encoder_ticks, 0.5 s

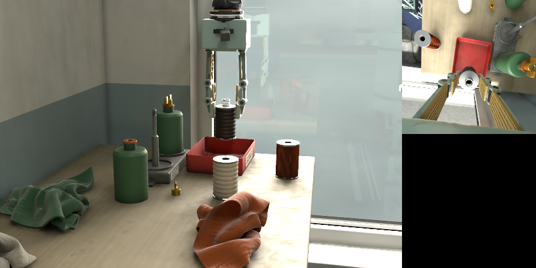R joints -53 49 102 1 30 53, 498 631 148, -1 0 -100, 1 100 0, 57. Torso joints 269. Base. Camera -934 375 436, 95 21 -24, 22 -98 0
1441,2601,3208,2055,2387,2655,57,269,0,0,2048

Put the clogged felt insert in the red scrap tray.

1439,2642,3210,2057,2343,2656,52,269,0,0,2048
